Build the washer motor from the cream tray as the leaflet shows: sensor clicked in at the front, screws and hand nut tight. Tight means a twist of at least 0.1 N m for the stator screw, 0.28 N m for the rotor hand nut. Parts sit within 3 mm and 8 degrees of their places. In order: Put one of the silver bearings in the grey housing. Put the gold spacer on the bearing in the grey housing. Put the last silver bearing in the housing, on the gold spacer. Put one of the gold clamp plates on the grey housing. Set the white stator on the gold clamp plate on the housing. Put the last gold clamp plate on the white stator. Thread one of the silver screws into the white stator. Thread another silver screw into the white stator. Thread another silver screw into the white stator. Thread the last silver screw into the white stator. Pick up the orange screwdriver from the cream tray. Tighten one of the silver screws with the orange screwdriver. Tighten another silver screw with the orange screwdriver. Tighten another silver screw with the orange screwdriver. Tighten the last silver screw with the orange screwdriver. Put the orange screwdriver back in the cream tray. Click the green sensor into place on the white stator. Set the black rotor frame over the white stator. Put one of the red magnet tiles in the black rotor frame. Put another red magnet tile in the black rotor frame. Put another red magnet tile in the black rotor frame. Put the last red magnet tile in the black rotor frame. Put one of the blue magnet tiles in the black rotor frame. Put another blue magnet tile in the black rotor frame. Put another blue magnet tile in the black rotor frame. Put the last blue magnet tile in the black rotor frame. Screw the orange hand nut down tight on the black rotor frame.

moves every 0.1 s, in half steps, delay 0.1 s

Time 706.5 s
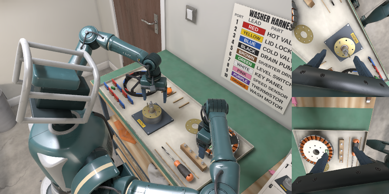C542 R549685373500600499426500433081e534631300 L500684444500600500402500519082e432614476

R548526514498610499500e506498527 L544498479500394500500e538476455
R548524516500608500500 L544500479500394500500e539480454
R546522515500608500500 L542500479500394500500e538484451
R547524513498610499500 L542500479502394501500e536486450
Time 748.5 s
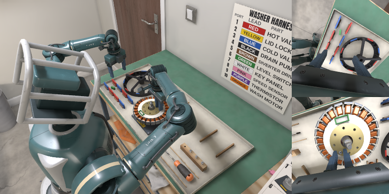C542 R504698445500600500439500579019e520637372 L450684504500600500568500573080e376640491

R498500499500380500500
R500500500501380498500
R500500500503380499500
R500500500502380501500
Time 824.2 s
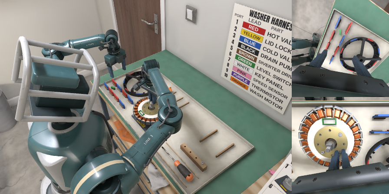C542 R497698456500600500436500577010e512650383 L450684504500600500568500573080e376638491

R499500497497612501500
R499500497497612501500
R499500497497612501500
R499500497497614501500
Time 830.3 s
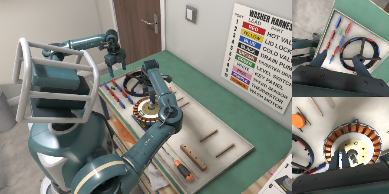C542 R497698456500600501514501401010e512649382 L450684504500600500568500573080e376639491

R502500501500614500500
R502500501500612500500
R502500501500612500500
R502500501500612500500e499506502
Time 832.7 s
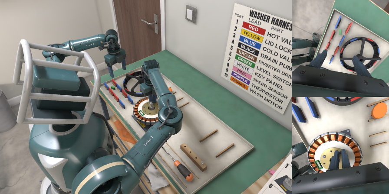C542 R497698455500600500587500550010e512650383 L450684504500600500568500573080e376640491

hold
hold
hold
hold
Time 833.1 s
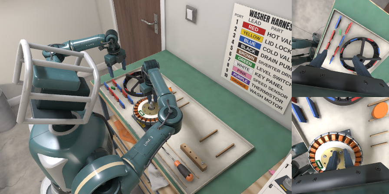C542 R497698455499600500587501550021e512650383 L450684504500600500568500573080e376640491

hold
R500484500
R501462498500498500500
R506438492500490500500
R514428478500478500503
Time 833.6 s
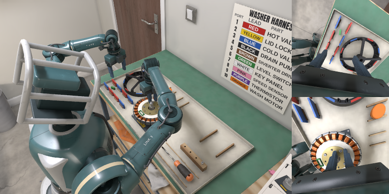C542 R497694455499600500587501550021e512648383 L450684504500600500568500573080e376640491

R532448446500452500500
R549478416500426500500
R562496400500410500500e578496409
R563500397500404500500e572492398
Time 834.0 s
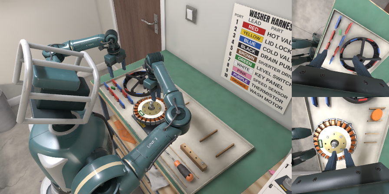C542 R503683445500600500565500576024e520644374 L450684504500600500568500573080e376640491

R561500393500402500500
R562502394500402500500
R562502394500402500500e542492385
R562502394500402500500
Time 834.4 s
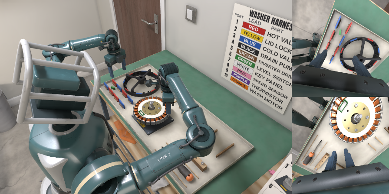C542 R516683423500600500501500600024e534644352 L450684504500600500568500573080e376640491

R562500394500402500500
R562502394500402500500
R564500395500404500500
R562500396500404500500
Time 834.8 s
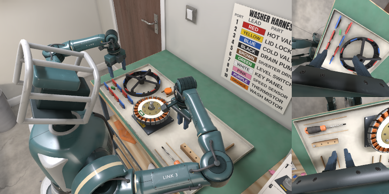C542 R530683400500600501434500575024e540645328 L450684504500600500568500573080e376640491

R560502399500406500500
R554508408501414498500
R539538434499436497500
R523568460498460499500
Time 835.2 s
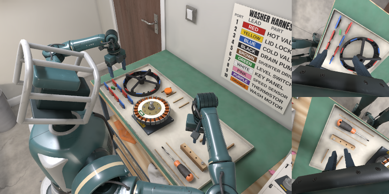C542 R542684379500600501402500518024e539649306 L450684504500600500568500573080e376640491

R511580483
R504572495500496500500e497520486
R500552500
R500532500
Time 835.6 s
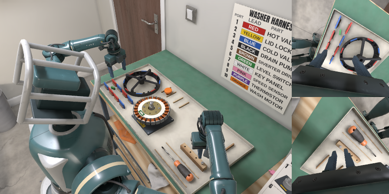C542 R545699373500600500400500500024e537655300 L450684504500600500568500573080e376640491

R498516499500500500500
R500506500
hold
hold
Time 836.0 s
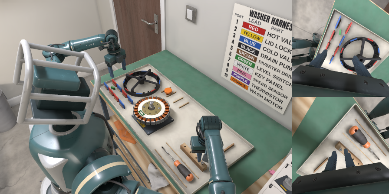C542 R545703373500600500400500500024e537656299 L450684504500600500568500573080e376640491

R500514500
R500528500
R498532499
R498526499
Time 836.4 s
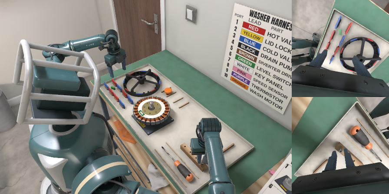C542 R545707373500600500400500500024e537657299 L450684504500600500568500573080e376640491

R500514500
hold
hold
R500500500500500500477
hold
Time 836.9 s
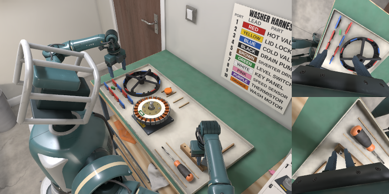C542 R545710373500600500400500500024e537659299 L450684504500600500568500573080e376640491

hold
hold
hold
hold
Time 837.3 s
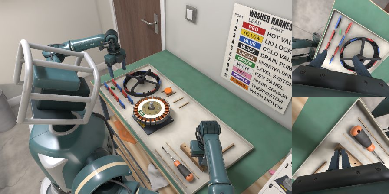C542 R545710373500600500400500500010e537659299 L450684504500600500568500573080e376640491

R500482500
R499460502500498500500
R494436508500488500500
R485428520500472500500
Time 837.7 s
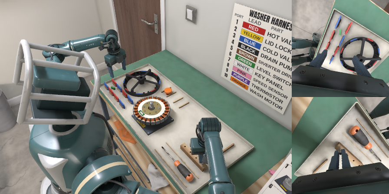C542 R545704374500600500400500499010e537657299 L450684504500600500568500573080e376640491

R468444541500440500500
R451470560500412500500
R443484567500400500500
R442488569500396500500e509486576
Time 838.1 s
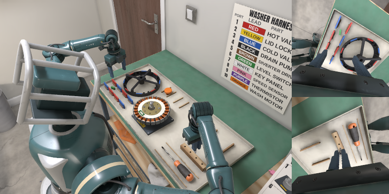C542 R537694383500600500413500451010e539654308 L450684504500600500568500573080e376640491

R442488569502396501500e506488574
R442486571502394501500
R442486569502396501500
R442488569502396501500
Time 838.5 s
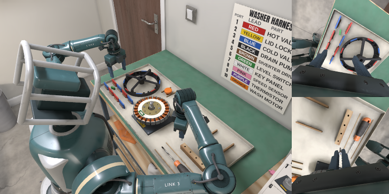C542 R525691398500600500471500404010e540652324 L450684504500600500568500573080e376640491

R442488571502394501500e487474581
R442486569502394501500e482466577
R442486569503396499500e478480578
R442488569502396501500e473492580
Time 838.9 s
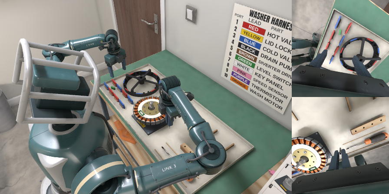C542 R513688413499600499547500412010e538647342 L450684504500600500568500573080e376639491

R445486568502396501500
R446486566502398501500
R450488561503408499500
R456490553503420499500
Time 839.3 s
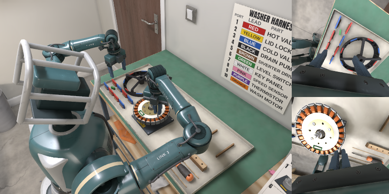C542 R501686427499600499594500467010e531646359 L450684504500600500568500573080e376640491

R465492542502434501500
R473496534502448501500
R482502523502466501500
R490508513502482501500
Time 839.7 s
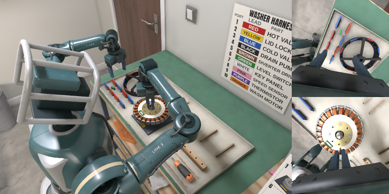C542 R494684436499600499599501512010e524645369 L450684504500600500568500573080e376640491

R496508505500492500500
hold
hold
hold
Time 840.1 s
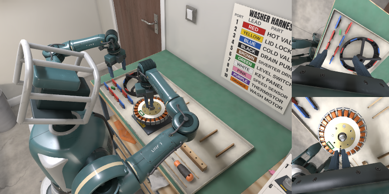C542 R493685437499600499599501517010e523646371 L450684504500600500568500573080e376640491

R500502500
R500506500501500498500
R500508500
R502510501
R502510501502500501500
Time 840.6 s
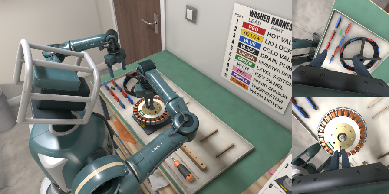C542 R493687437500600500599500517010e523646371 L450684504500600500568500573080e376640491

R500510500
R500508500
R500506500
R500506500
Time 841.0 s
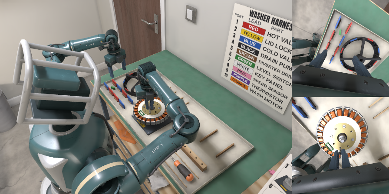C542 R493689437500600500599500517010e524647370 L450684504500600500568500573080e376640491

hold
R500504500
R500504500
R500506500
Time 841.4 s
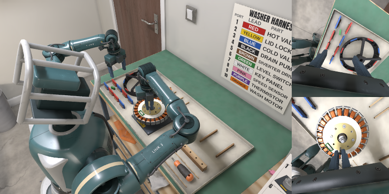C542 R493690437500600501599500517010e524648370 L450684504500600500568500573080e376640491

R500508500
R500510500
R500510500
R500512500
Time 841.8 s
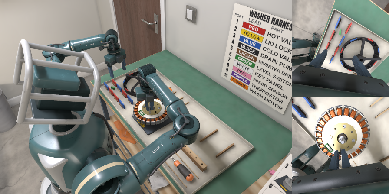C542 R493691437500600501599500517010e524648370 L450684504500600500568500573080e376640491

R500512500
R500512500
R500510500
R500510500
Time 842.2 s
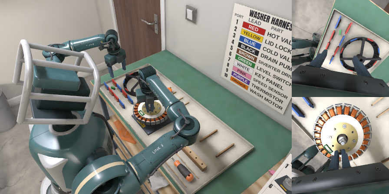C542 R493694437500600500599500517010e524650370 L450684504500600500568500573080e376640491

R500508500
R500506500
R500504500
R500504500
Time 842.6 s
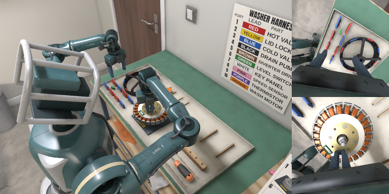C542 R493695437500600501599500517010e524651370 L450684504500600500568500573080e376640491

R500506500
R500506500
R500506500
R500506500
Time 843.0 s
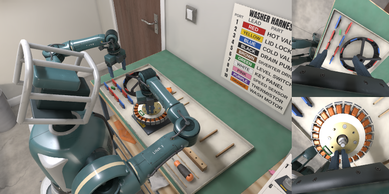C542 R493697437500600501599500517010e525651370 L450684504500600500568500573080e376640491

R500506500
R501504498498500499500
hold
R500500500500500500500
hold
hold
R501500498
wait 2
R501500498498548499500
